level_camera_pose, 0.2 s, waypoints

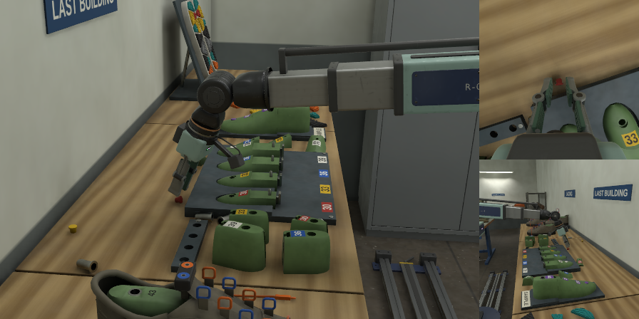R -118 475 1165, -36 92 16, 39 -1 92, 23. Camera 517, 1 34 94, 100 -2 0
R471619541464592516539499592023

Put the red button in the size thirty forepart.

R470623541465592516540499592023
